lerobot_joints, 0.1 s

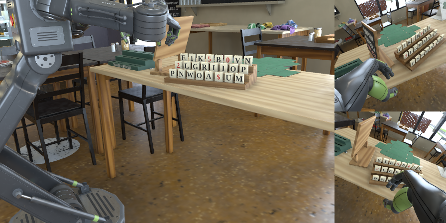R joints 68 52 -61 119 -116 70 -121, 472 -121 982, -7 32 -94, 98 19 0, 30, tips 15 24 124, 24 69 126, 6 69 125, -10 40 66, -21 39 60. L joints 58 44 -52 135 45 -96 89, 426 111 980, 6 -33 -94, -98 -19 1, 30, tips 15 -24 124, 23 -69 125, 7 -69 125, -10 -40 66, -21 -39 60. Torso joints 393. Base. Camera -182 -1278 1127, 47 83 -32, 86 -50 -4
{"right_j1.pos": 68.3, "right_j2.pos": 52.3, "right_j3.pos": -61.1, "right_j4.pos": 119.4, "right_j5.pos": -115.6, "right_j6.pos": 70.0, "right_j7.pos": -120.6, "right_grip.pos": 31, "right_thumb_x.pos": 15.0, "right_thumb_y.pos": 24.3, "right_thumb_z.pos": 124.2, "right_index_x.pos": 23.6, "right_index_y.pos": 69.2, "right_index_z.pos": 125.7, "right_middle_x.pos": 5.9, "right_middle_y.pos": 69.0, "right_middle_z.pos": 125.5, "right_ring_x.pos": -10.1, "right_ring_y.pos": 40.1, "right_ring_z.pos": 66.4, "right_little_x.pos": -21.4, "right_little_y.pos": 39.0, "right_little_z.pos": 59.7, "left_j1.pos": 58.2, "left_j2.pos": 44.1, "left_j3.pos": -52.1, "left_j4.pos": 134.8, "left_j5.pos": 45.4, "left_j6.pos": -96.3, "left_j7.pos": 88.6, "left_grip.pos": 31, "left_thumb_x.pos": 14.7, "left_thumb_y.pos": -24.3, "left_thumb_z.pos": 124.4, "left_index_x.pos": 23.3, "left_index_y.pos": -68.9, "left_index_z.pos": 124.9, "left_middle_x.pos": 6.7, "left_middle_y.pos": -68.8, "left_middle_z.pos": 124.9, "left_ring_x.pos": -10.1, "left_ring_y.pos": -40.3, "left_ring_z.pos": 65.9, "left_little_x.pos": -21.4, "left_little_y.pos": -39.1, "left_little_z.pos": 59.6, "t1.pos": 392.7, "forward.pos": 0.0, "left.pos": 0.0, "turn_left.pos": 0.0}

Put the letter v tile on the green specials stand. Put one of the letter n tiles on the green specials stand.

{"right_j1.pos": 68.1, "right_j2.pos": 52.4, "right_j3.pos": -61.0, "right_j4.pos": 119.1, "right_j5.pos": -115.4, "right_j6.pos": 69.7, "right_j7.pos": -121.0, "right_grip.pos": 31, "right_thumb_x.pos": 15.2, "right_thumb_y.pos": 24.2, "right_thumb_z.pos": 124.2, "right_index_x.pos": 23.6, "right_index_y.pos": 69.4, "right_index_z.pos": 125.7, "right_middle_x.pos": 5.9, "right_middle_y.pos": 68.4, "right_middle_z.pos": 125.4, "right_ring_x.pos": -10.2, "right_ring_y.pos": 40.2, "right_ring_z.pos": 66.0, "right_little_x.pos": -21.1, "right_little_y.pos": 39.3, "right_little_z.pos": 59.6, "left_j1.pos": 58.4, "left_j2.pos": 43.6, "left_j3.pos": -52.4, "left_j4.pos": 134.4, "left_j5.pos": 45.2, "left_j6.pos": -96.5, "left_j7.pos": 88.5, "left_grip.pos": 31, "left_thumb_x.pos": 14.7, "left_thumb_y.pos": -24.5, "left_thumb_z.pos": 123.7, "left_index_x.pos": 23.3, "left_index_y.pos": -69.1, "left_index_z.pos": 125.0, "left_middle_x.pos": 6.8, "left_middle_y.pos": -69.0, "left_middle_z.pos": 125.0, "left_ring_x.pos": -10.1, "left_ring_y.pos": -40.3, "left_ring_z.pos": 65.9, "left_little_x.pos": -21.1, "left_little_y.pos": -39.1, "left_little_z.pos": 59.7, "t1.pos": 392.8, "forward.pos": 4.4, "left.pos": -10.2, "turn_left.pos": 0.7}
